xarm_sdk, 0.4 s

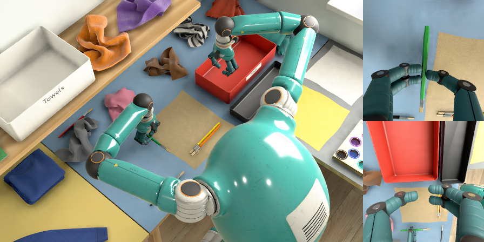R 401 -326 183, -1 1 -100, -100 0 1, 18, tips 0 -18 129, 12 17 130, -12 17 131. L 487 32 30, 0 -1 -100, 2 -100 1, 6, tips 0 12 129, 12 -10 130, -12 -11 130. Base. Camera -325 684 1614, 40 -41 -82, -76 -65 -4
right.set_servo_cartesian([400.6, -325.9, 183.0, 179.7, 0.4, -90.0])
right.set_gripper_position(123)
right.move_thumb(0.0, -18.4, 129.2)
right.move_index(11.5, 16.9, 130.3)
right.move_middle(-11.5, 17.0, 130.7)
left.set_servo_cartesian([487.4, 32.2, 29.6, 179.7, -0.2, 1.0])
left.set_gripper_position(37)
left.move_thumb(0.0, 12.2, 129.0)
left.move_index(11.5, -10.4, 130.1)
left.move_middle(-11.5, -10.5, 130.1)
base.move(0.0, 0.0, 0.0)

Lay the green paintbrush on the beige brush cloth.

right.move_thumb(0.0, -18.3, 128.7)
right.move_index(11.5, 17.0, 130.2)
right.move_middle(-11.5, 17.1, 130.6)
left.set_servo_cartesian([475.9, 21.5, 38.7, 179.8, -0.7, 7.5])
left.set_gripper_position(0)
left.move_thumb(0.0, 9.5, 127.9)
left.move_index(11.5, -8.6, 129.9)
left.move_middle(-11.5, -8.5, 129.2)
